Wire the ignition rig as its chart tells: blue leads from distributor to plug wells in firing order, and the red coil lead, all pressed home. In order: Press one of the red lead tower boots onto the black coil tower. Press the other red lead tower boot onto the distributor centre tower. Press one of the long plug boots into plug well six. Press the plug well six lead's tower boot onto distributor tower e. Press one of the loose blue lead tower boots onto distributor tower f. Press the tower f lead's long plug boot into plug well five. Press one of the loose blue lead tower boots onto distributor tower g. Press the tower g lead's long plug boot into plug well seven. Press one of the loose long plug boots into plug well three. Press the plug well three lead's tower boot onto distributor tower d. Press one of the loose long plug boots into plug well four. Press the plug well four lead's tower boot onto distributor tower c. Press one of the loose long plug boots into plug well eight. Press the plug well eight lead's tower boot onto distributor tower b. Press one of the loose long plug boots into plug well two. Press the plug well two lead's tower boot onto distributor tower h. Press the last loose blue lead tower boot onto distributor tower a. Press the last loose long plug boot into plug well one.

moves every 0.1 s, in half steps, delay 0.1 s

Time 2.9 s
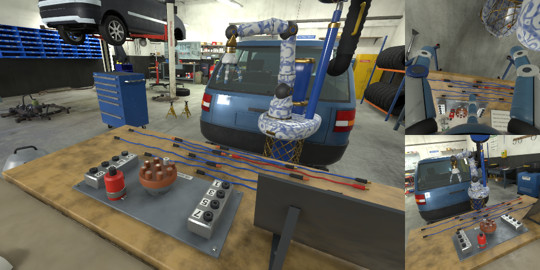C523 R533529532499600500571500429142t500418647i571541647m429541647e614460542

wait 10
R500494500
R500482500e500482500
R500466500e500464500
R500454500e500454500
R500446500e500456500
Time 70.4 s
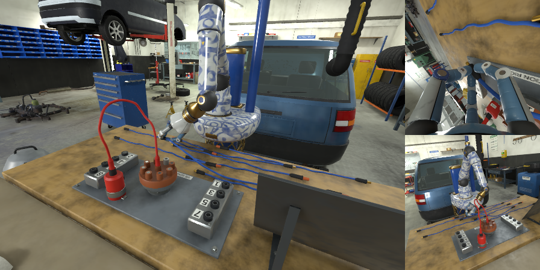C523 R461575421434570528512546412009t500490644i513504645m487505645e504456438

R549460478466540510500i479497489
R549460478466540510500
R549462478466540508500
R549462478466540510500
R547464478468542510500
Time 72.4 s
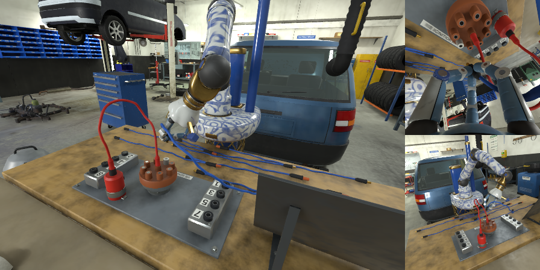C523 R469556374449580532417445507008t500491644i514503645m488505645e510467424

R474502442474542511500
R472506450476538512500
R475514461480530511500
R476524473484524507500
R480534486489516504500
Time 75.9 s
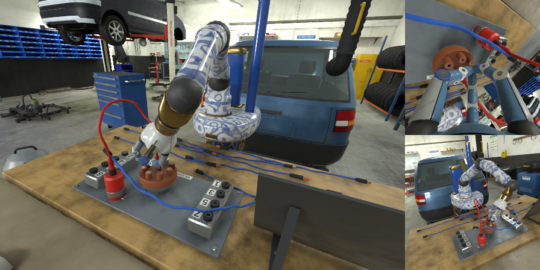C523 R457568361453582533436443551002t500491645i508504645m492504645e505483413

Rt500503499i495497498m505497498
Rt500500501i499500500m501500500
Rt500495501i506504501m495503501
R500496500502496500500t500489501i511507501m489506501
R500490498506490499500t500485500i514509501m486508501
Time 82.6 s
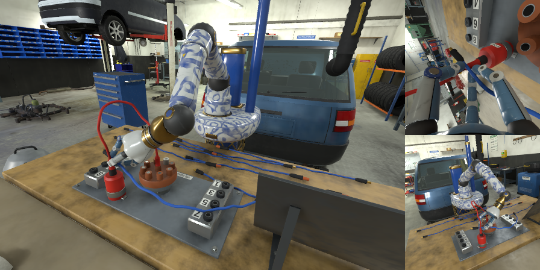C523 R434572362422560518535565433009t500475647i506503649m495502649e494484415

Rt500513495i485492489m515492489
Rt500519492i477488482m523488482
Rt500517494i480490486m521491486
Rt500511496i485495491m516496491
Rt500507498i491498496m511499496
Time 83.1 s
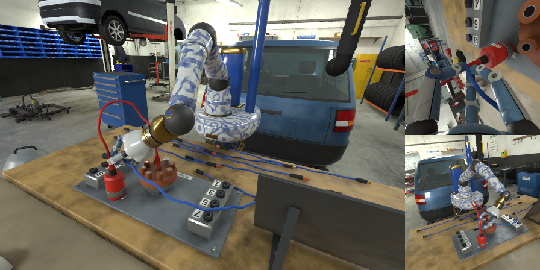C523 R434571362422560518535565433006t500478647i505499647m495498647e495484415

Ri490498495m511498495
Rt500508497i489496494m512497494
Rt500509496i487495492m514496492
Rt500510496i486494492m515496491
Rt500511496i485494491m516495491
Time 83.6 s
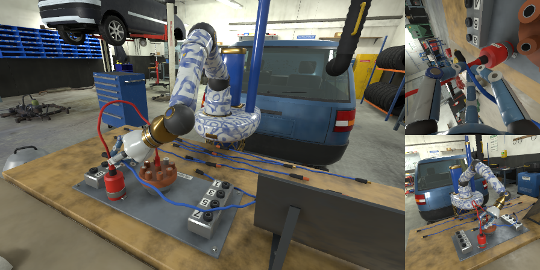C523 R434571362422560518535565433006t500477647i505500647m495499647e495484415

Rt500512495i484494490m516495490
Rt500513495i483493489m517494489
Rt500514494i482492488m518494488
Ri481492488m519493488
Rt500515494i480492487m520493487
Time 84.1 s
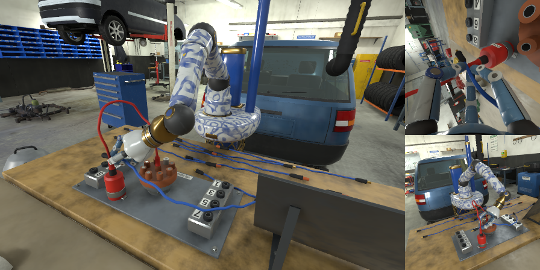C523 R434571362422560518535565433006t500478647i505500647m495498647e495484415

Rt500516493i479491486m521493486
Rt500517493i478491485m522492485
Rt500518492i477490484m523492484
Ri477490483m524491483
Ri476490483
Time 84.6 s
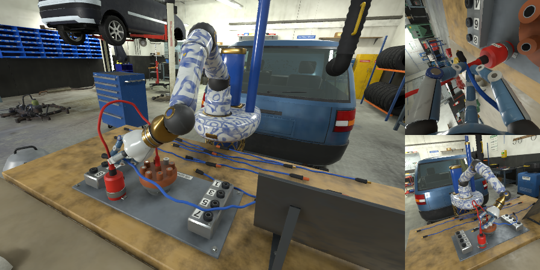C523 R434571362422560518534565433006t500478647i505499647m495497647e495484415

Rt500515494i480492487m521494487
Rt500511496i485495492m515497492
Rt500510497i487496493m514498493
Rt500511496i485495492m515497492
Rt500512495i484494490m517495490
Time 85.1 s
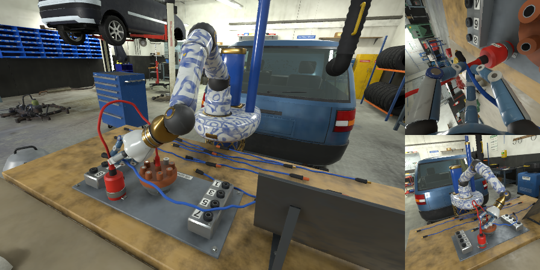C523 R434571362422560518534565433006t500478647i505500647m495498647e495484415

Rt500513494i483493489m518494489
Rt500514494i482493488m519494488
R500502498i481492488
R505500497t500515494i480492487m520493487
R511498496t500516493i479491486m521493486
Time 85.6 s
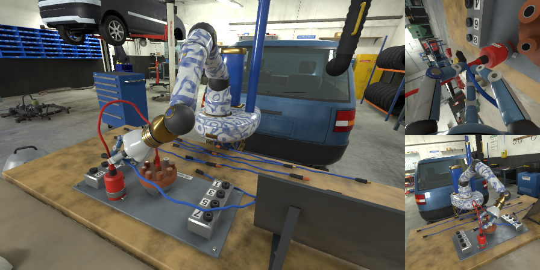C523 R434571362422560518535565433006t500478647i505499647m495498647e495484415

R515496497t500517493i478491485m522492485
R515492495t500517492i477491484m523492484
R517490495t500518491i476490483m524491483
R517492495t500519491i475489482m525491482
R513494496i474489481m526490481
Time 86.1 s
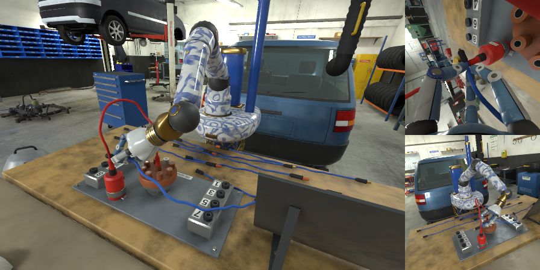C523 R438569361422560518535565433005t500479647i505499647m495497647e497483415

R507494497t500520490i474489480m527490480
Rt500521489i473488478m528490478
Ri472487478m529489478
Ri472487477m529489477
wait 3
R505498497
R509494496
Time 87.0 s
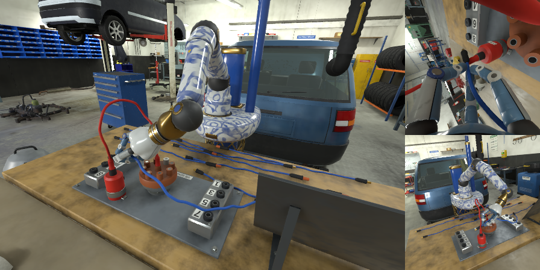C523 R439568360422560518535565433005t500480647i505499647m495497646e497483415

R518488493
R524484488
R531478483e507500497
R538474482502500498500
R540472483505496495500t500521489
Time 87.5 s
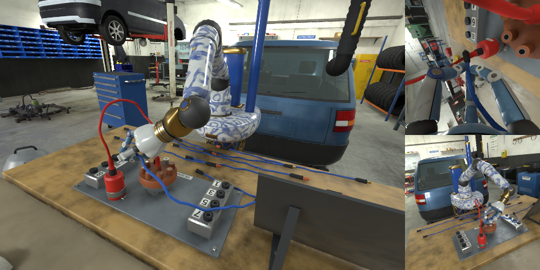C523 R445564357422560518535565433005t500480646i505499647m495497646e499482415

R544470482510492490500
R546470484517488483500
R548470484520484477500
R549470487525478472500
R551468487528474467500
